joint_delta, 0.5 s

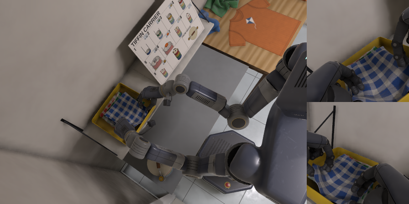R joints -64 49 48 81 -12 -63 5, 554 175 440, 10 50 -86, 95 20 23, 14, tips 15 32 124, 24 61 125, 6 62 125, -10 40 66, -21 39 59. L joints 29 34 -8 97 31 -85 -15, 571 295 434, 21 -15 -97, -97 11 -23, 15, tips 15 -32 124, 23 -62 125, 6 -62 125, -10 -40 66, -22 -39 60. Torso joints 835. Base. Camera 206 372 1484, 29 -21 -93, -82 -56 -13

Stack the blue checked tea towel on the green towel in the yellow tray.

R494498499512497491504507t500497500i500503500m500503500r500500499l501500500 L504497502510502492500506t500503500i500497500m500497500r500500500l500500500 B500500500
